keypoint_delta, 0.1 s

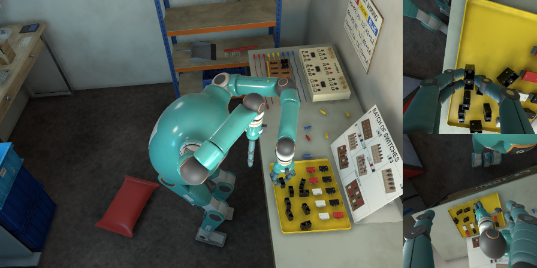R 81 1035 844, 0 100 0, 29 0 96, 126, tips 0 -75 146, 12 74 147, -12 74 147. L 206 1305 865, 0 100 0, 98 0 18, 13, tips 0 15 144, 12 -16 146, -12 -16 146. Base. Camera 2188, -9 74 67, 99 12 0

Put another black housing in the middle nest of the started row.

L500482500487500498513500502t500489496i500511497m500511497 B500500500
